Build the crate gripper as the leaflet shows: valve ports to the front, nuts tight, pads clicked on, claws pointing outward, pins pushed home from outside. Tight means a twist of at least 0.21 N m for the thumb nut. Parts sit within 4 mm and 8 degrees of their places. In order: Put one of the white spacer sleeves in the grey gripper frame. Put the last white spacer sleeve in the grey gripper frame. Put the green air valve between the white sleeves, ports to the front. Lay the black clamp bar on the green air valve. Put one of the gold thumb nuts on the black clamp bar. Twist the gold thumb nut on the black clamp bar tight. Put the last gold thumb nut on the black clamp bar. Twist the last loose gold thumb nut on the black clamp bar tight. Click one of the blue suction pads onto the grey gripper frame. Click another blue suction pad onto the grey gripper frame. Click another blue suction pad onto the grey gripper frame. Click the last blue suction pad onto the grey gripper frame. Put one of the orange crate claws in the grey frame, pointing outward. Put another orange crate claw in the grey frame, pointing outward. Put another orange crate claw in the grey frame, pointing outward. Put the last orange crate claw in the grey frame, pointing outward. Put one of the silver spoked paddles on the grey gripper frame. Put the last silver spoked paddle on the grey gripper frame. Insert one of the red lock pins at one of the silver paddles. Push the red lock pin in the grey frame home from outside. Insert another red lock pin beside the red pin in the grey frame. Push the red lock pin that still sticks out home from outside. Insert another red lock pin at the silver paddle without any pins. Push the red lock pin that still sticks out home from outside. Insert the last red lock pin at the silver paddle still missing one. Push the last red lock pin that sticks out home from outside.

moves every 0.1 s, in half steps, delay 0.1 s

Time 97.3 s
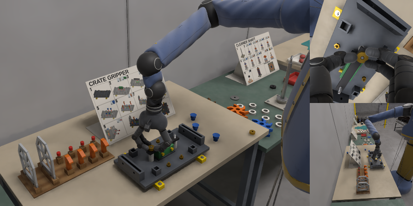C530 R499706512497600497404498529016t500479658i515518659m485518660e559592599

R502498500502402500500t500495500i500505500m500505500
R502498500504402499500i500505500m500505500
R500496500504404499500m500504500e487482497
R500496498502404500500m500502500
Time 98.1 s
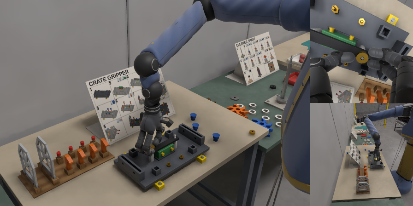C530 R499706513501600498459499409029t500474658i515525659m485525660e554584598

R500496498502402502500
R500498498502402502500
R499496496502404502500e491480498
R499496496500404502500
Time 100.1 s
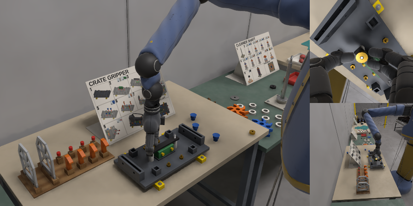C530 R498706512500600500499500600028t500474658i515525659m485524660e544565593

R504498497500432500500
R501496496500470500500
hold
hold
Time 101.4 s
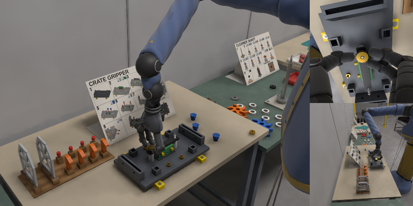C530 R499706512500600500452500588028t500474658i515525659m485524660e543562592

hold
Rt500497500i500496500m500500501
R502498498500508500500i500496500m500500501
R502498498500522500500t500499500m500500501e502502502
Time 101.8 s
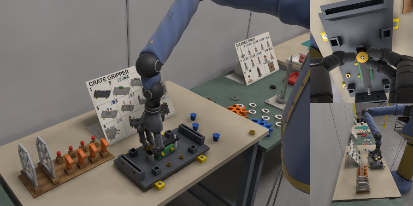C530 R499706512500600500452500588023t500476658i515522660m485521660e543562592

R500498498500550500500t500502500i500499500m500498499
R500496498500578500500t500508497i500495498m500493497
R502498498498592500500t500514493i500491495m500488494
R502498498498598500500t500515492i500488494m500487493e514524509
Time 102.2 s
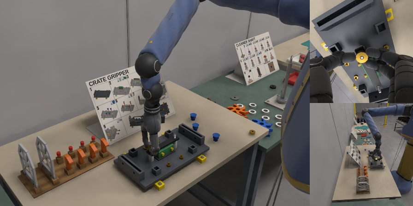C530 R498706512500600500486500599019t500477658i515518660m485519660e544564592

R502498498500600500500
R502498498500600500500t500515493i500488495m500487494
R502498498500602500500i500487494e511526506
R504498497500602500500
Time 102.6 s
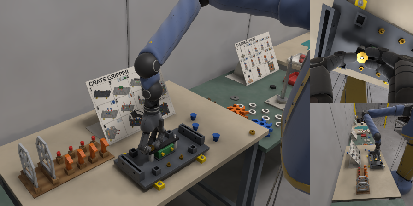C530 R498706512500600500555500583016t500479657i515518659m485518660e546569594

R504498497500600500500
R504498497500598500500e509520504
R504498497500598500500
R503498495498598500500t500513493i500488494
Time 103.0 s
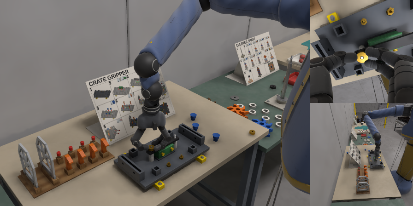C530 R498706512500600500597500524015t500480658i515518660m485518661e548573595

R504498497498596500500e513522505
R502498498500596500500
R501498496500596500500i500489494m500488493
R501498496500598500500e514522507
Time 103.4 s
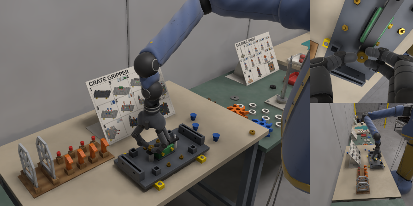C530 R498706513500600500589500454015t500480658i515518660m485518661e550577596

R501498496498598500500t500512493
R501498496500596502500e511516506
R501498496500596502500
R501498496498596500500
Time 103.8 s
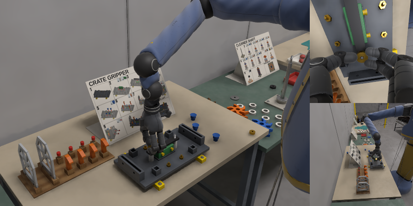C530 R499706513500600500537500407015t500479658i515518659m485518661e552582597

R502498498498596500500e513518505
R502498498500598500500
R501498496500596500500
R501498496500596502500e514516507
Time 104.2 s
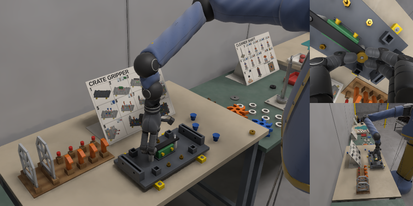C530 R499706512501600500467500406016t500479658i515517659m485518660e553585597

R502498498500598502500
R502498498500598500500
R502498498498596500500e511512504
R502498498498596502500
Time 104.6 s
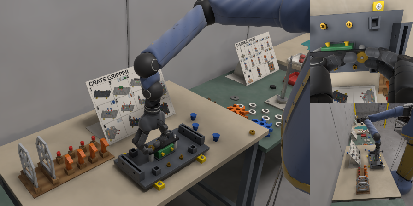C530 R499706512500600500413500451016t500479658i515517659m485518660e555589597

R502498498500596502500
R502498498500596500500
R502498498500594500500e509514502
R502498498500566500500
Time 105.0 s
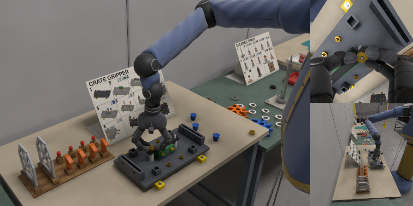C530 R499706512500600500402500519016t500479658i515517659m485518660e556592597

hold
hold
hold
R502498500500486500500t500508497i500493497m500492496e496480503
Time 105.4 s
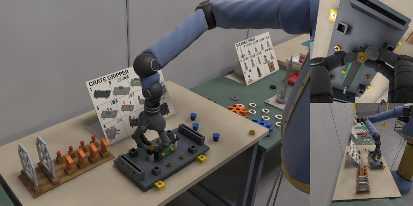C530 R499706512500600500412500547016t500479658i515518659m485518660e557593597

R502498500500468500500t500501499i500499499m500498499e488460502
R502498500502440502500t500499500i500501500m500501500
R502498500502416500500t500497500i500503500m500503500e492478500
R502498500502404500500t500497500i500504500m500504500
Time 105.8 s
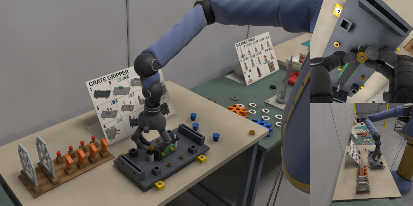C530 R499706512500600500403500525017t500478658i515518659m485518661e555588597

R502498500500402500500t500495500i500505500m500506500
R502498498500402500500i500505500e498484502
R500496498502404500500t500499500
R500496498502404500500t500500501
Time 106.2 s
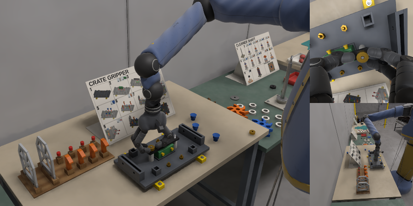C530 R499706512500600499410500456027t500474658i515523660m485524661e554584597

R502498498500402500500e496482499
R500496498500402500500m500499499
R500496498502404500500
R502498498502404500500e491484496
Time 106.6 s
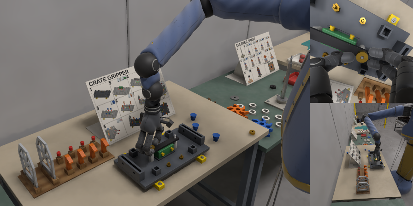C530 R499706513500600500461500408029t500473659i515525660m485525661e552580597

R501498496500404500500
R499496496500402500500
R502498498502402500500e494480499
R500496498502404500500
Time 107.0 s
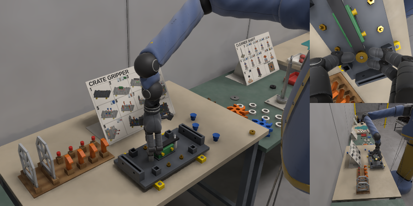C530 R499706512500600500532500405029t500473659i515525660m485524660e550577596

R499496496500404500500
R501498496500404500500
R502498498500406500500
R501496496502410500500
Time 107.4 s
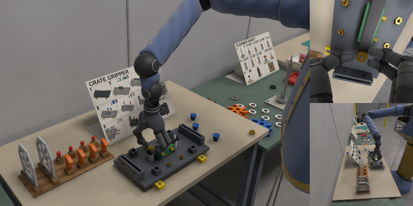C530 R498706512500600500586500449029t500473659i515525660m485524660e548573595

R501496496502410500500
R501498496500406500500
R502498498500404500500
R502496498500404502500
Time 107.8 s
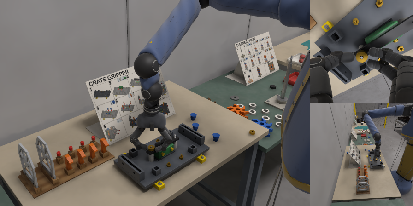C530 R498706512501600500599499515029t500473659i515525660m485524660e546570594

R501496496500402502500e493480493
R503498495502404500500
R501496496502404500500
R502498498500404500500e495478497
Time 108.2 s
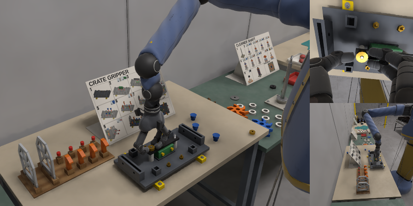C530 R498706512500600500564500576029t500473659i515525660m485524660e544566593

R504498497500402500500
R504498497500402500500
R504496497502404500500
R504496497502404500500
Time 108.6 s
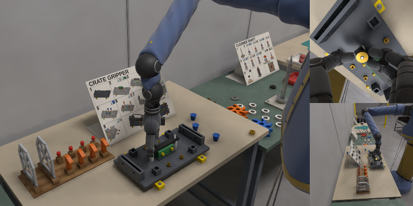C530 R499706512500600500498500600029t500474659i515525660m485524660e542561591

R502496498500428500500e493480493
R502496498500468500500
R502498498
R502498498500500500500
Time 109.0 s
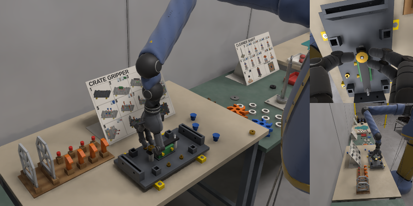C530 R499706512500600500450500587029t500474659i515525660m485524660e540557589

hold
Rt500501500
Rt500509500i500491500m500491500
Rt500502499i500499500m500499500
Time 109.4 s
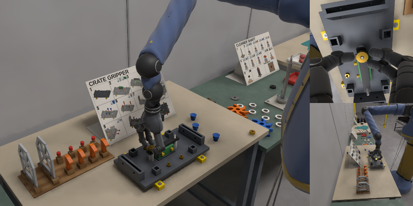C530 R499706512500600500450500587028t500474659i515525660m485524660e540557590

Rt500507497i500495498m500495498
Rt500498500i500495500m500495500
R502498498500508500500t500498501i500496501m500496501
R502498498500522500500t500497501i500497501m500502501
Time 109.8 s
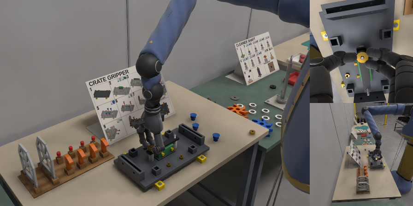C530 R499706512500600500451500587018t500478658i515519659m485519660e540557590

R502498498500548500500t500504498i500499499m500498498
R502498498500576500500t500511495i500494497m500493496
R501498496500594500500t500516492i500490494m500488494e511524512
R502498498500600500500i500489494
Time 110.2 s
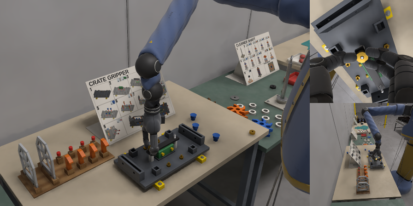C530 R499706512500600500491500600016t500479658i515518660m485518659e542560591

R502498498500602500500t500515493i500487494m500487494
R502498498500602500500m500486494e515526513
R502498498498600500500
R502498498498600502500t500514492i500487493e517524511
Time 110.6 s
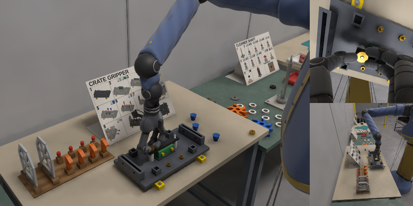C530 R498706512500600500561500579015t500480658i515518660m485518660e544565592

R502498498500598502500
R502500498500598500500
R502500498498598500500t500513493i500488493m500488494e514524507
R502498498498598502500
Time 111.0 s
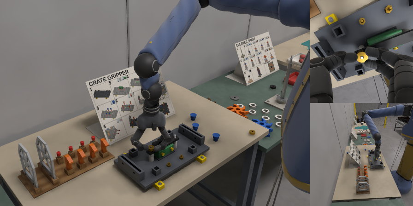C530 R498706512501600500598499518015t500480658i515518660m485518660e546570594

R502498498500596502500t500512493
R502498498500596500500i500489494
R502498498500596500500e512518508
R504498497500598502500
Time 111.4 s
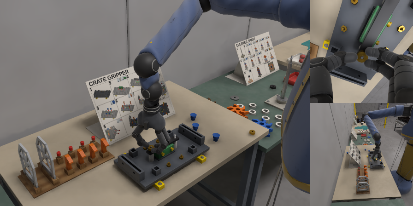C530 R498706512501600500586499449015t500480658i515518660m485518660e548574595

R504498497500598502500
R502498498500596500500e514522507
R502498498500596500500
R504498497500596502500e511518504
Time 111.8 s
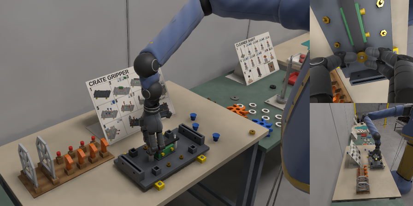C530 R498706512501600500532499405015t500480658i515517660m485518660e551578596

R504498497500598502500
R504498497500598500500
R502498498500596500500e509516504
R501498496500596500500
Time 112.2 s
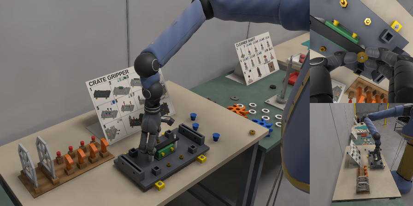C530 R499706512500600500461500408015t500480658i515517660m485518660e553583597

R501498496500596500500
R501498496500596500500e509518502
R501498496500598500500
R501498496500598500500e509516502
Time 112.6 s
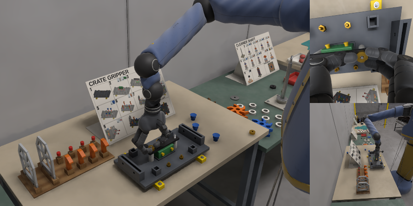C530 R499706512500600500410500456015t500480658i515517660m485518660e554586597

R501498496500596500500
R501498496500596500500e509514504
R501498496498596500500
R502498498500568500500
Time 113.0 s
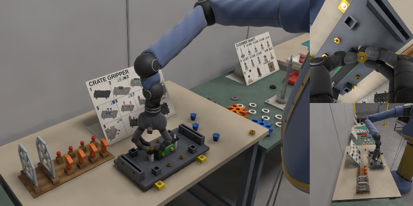C530 R499706512500600500403500526015t500480658i515517660m485518660e555589597

R502498498500530500500
Rt500512495
Rt500510495i500490494m500490494
Rt500507497i500493496m500492496
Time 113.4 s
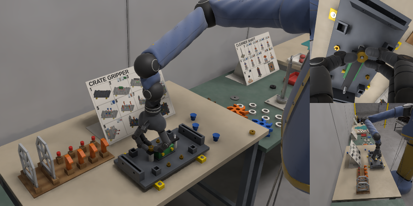C530 R499706512499600500411499546015t500480658i515517660m485518660e556591597

R502498498500490498500t500503498i500497498m500496498e496482503
R502498498500476498500t500499500i500501500m500501500e488464500
R502498498500450500500t500498500i500502500m500502500e487464498
R502498498500424500500t500497500i500503500m500504500
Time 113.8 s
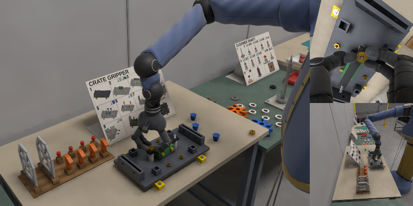C530 R499706512500600500406500535017t500478658i515518660m485518660e554587597

R502498498500408500500t500496500i500504500m500505500e496482501
R502498500502404500500t500495500i500505500m500506500
R500496498502402500500m500504500
R500496498500402500500t500499500m500502500e496482499
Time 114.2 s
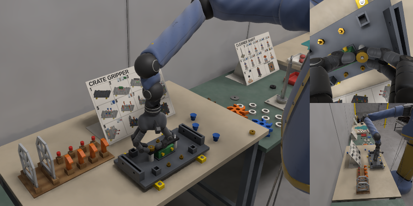C530 R499706512500600500405500469027t500474658i515523660m485524660e552582597

R500496498500404500500
R502498498502404500500
R502498498502404500500e494482499
R500496498500404500500
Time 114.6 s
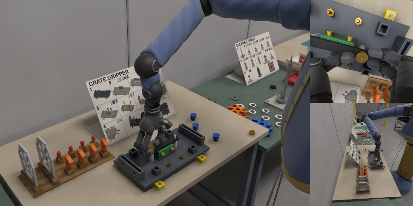C530 R499707512500600500449500414028t500473658i515524660m485525660e551579596

R500496498500404500500
R500498498502404500500e494482499
R500498498502406500500
R502496498502408500500
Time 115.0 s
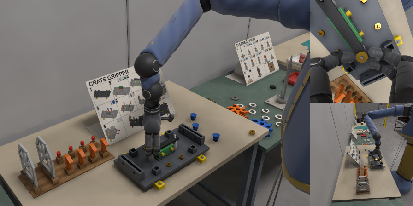C530 R498706512500600500517500401028t500474658i515524660m485525660e549575595

R501496496500408500500
R501496496500408500500
R501498496500406500500
R502498498502402500500
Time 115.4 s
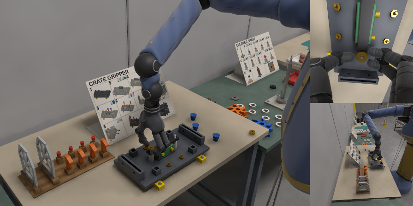C530 R498706512500600500575500434028t500474658i515524660m485525660e547572595

R502498498502400500500
R499496496500400500500e493480495
R499496496500400500500
R502498498500400500500
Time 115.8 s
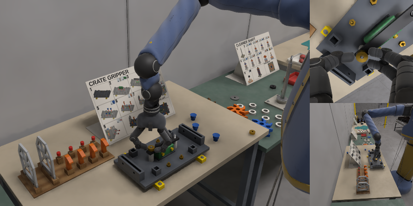C530 R498706512500600500600500502028t500474658i515524660m485525660e545568593

R503498495500400500500e493478497
R503496495502400502500
R501496496502400502500
R501496496500398500500e491476494
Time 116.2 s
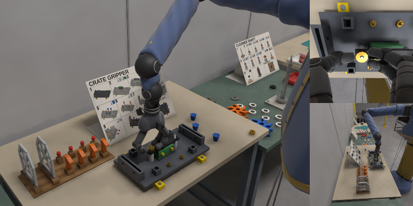C530 R498706512500600500572500569028t500474658i515524660m485525660e543563592

R504498499500400498500
R504498497500400500500
R504496497502398500500e487476488
R504496497502400500500
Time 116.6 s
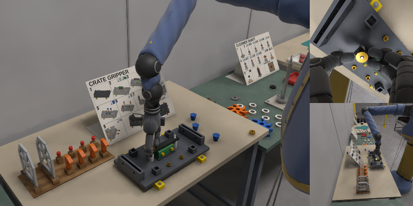C530 R499706512500600500506500600028t500474658i515524660m485525660e541558590

R502496498500404500500
R502498498500436500500
hold
hold
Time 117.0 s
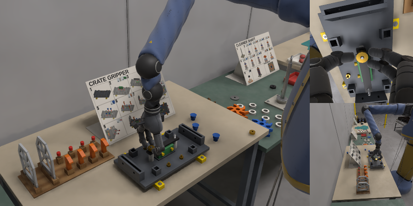C530 R499706512500600500451500587028t500474658i515524660m485525660e538553588

hold
R502498498500500500500t500504501i500496500m500497500
Rt500506501i500495500m500490500
Ri500495500m500495500e510514510
Rt500504500i500495500m500495500
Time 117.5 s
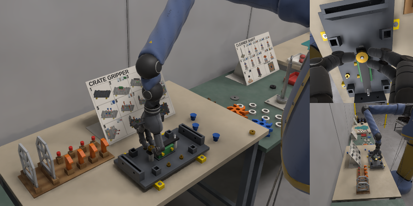C530 R499706512500600500451500587023t500476659i515522660m485522660e538554588

Rt500498500i500495500m500500499
Rt500500498i500498499m500497499
Rt500507495i500495496m500493496
Rt500511494i500493496m500491496
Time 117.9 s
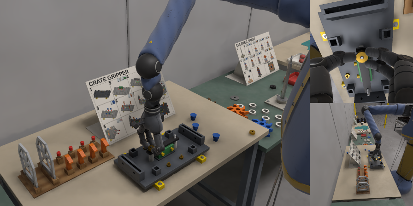C530 R499706512500600500451500587018t500477658i515518660m485518660e539555588

R501496496500502500500i500493496
R502494498500512500500t500510496i500492497m500491497e510520510
R502496498500528500500
R502496498500556500500t500510495i500491496m500490496
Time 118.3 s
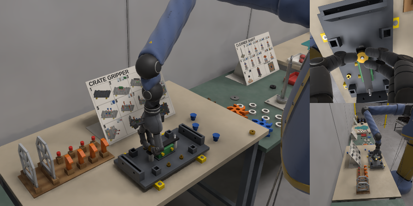C530 R499706512500600500457500590014t500480658i515517660m485517660e540556589

R500496498500584500500
R500496498500596500500t500511494i500490495m500489495
R500496498500600502500t500513494i500489495m500488495
R502496498500600502500t500512494i500490495e515524511
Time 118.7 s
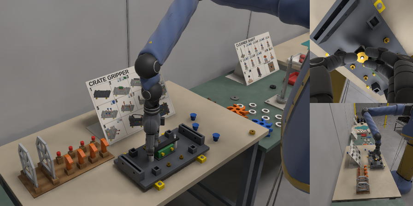C530 R498706512501600500516500599013t500480658i515516660m485516660e542562591

R502496498500602500500m500489495
R502498498500600500500t500511495m500490495
R502498498500600500500t500510495i500491495e512524508
R502498498500600500500t500510496i500492496m500491496
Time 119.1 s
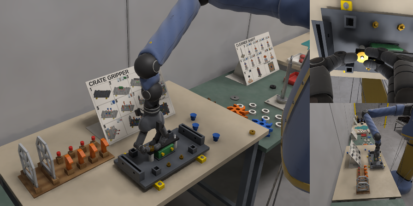C530 R498706512500600500579500561013t500480658i515516660m485516660e545567593

R502498498500600500500t500509496
R502498498500600502500m500492496e514522509
R502498498500600502500
R502498498500594500500i500493496e505508503
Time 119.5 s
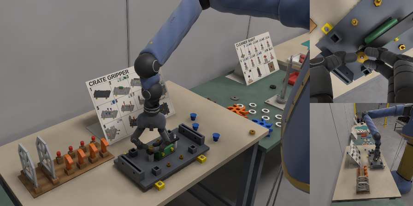C530 R498706512500600500600500492014t500480658i515516660m485516660e547572595

R502498498500590500500e503500504
R504498497500592500500
R504498497500594500500
R504498497498596500500e514520507
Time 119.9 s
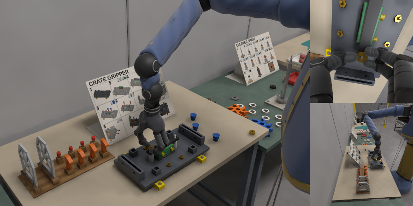C530 R498706512500600500572500430014t500480658i515516660m485516660e548574595

R504498497498596500500
R504498497500596500500
R504498497500596500500e509520502
R503498495500596500500
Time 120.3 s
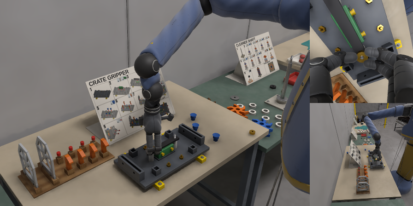C530 R498707513500600500509500400014t500480658i515516660m485516660e550578596

R503498495498598500500
R503498495498596500500e513520505
R503498495500596500500
R503498495500596500500
